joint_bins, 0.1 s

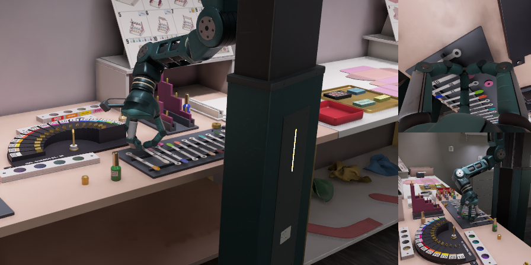R joints 7 -13 86 35 -92 59, 249 43 25, 0 0 -100, 32 -95 0, 10, tips 0 -13 136, 11 7 136, -12 7 136. Torso joints 835. Base. Camera -716 1043 564, 58 -75 -33, -78 -62 4

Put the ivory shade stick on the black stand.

125 131 128 124 121 121 0 128 128 128 128 128 128 128 128 128 128 128 128 128
